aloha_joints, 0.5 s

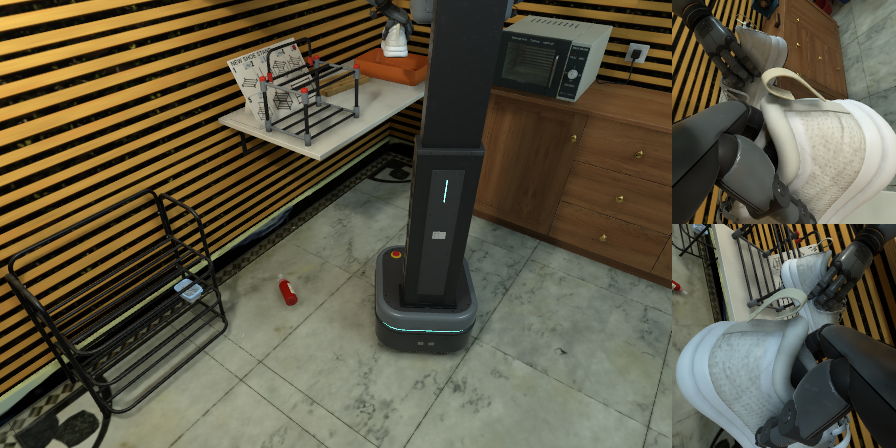R joints 67 87 -100 135 55 -15 -20, 458 -146 1140, 40 1 -92, -1 100 1, 72, tips 17 6 125, 28 95 126, 6 93 126, -17 93 121. L joints 65 88 -98 136 56 -15 -22, 457 153 1140, 40 0 -92, 0 100 0, 70, tips 17 4 124, 27 -84 125, 6 -81 125, -15 -79 121. Torso joints 924. Base. Camera -1456 267 1642, 79 6 -60, 6 -100 -2
[1.129, 1.543, -1.716, 2.366, 0.981, -0.269, -0.380, 0.73, 0.017, 0.004, 0.124, 0.027, -0.084, 0.125, 0.006, -0.081, 0.125, -0.015, -0.079, 0.121, 1.165, 1.520, -1.752, 2.357, 0.954, -0.257, -0.350, 0.75, 0.017, 0.006, 0.125, 0.028, 0.095, 0.126, 0.006, 0.093, 0.126, -0.017, 0.093, 0.121, 0.924, 0.000, 0.000, 0.000]

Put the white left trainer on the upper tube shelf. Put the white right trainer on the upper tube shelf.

[1.125, 1.552, -1.714, 2.374, 0.972, -0.269, -0.376, 0.57, 0.018, -0.033, 0.125, 0.025, -0.059, 0.121, 0.006, -0.068, 0.122, -0.016, -0.075, 0.121, 1.160, 1.526, -1.748, 2.363, 0.942, -0.258, -0.343, 0.59, 0.019, 0.038, 0.121, 0.031, 0.090, 0.127, 0.004, 0.075, 0.125, -0.017, 0.093, 0.121, 0.924, -0.002, 0.000, 0.304]
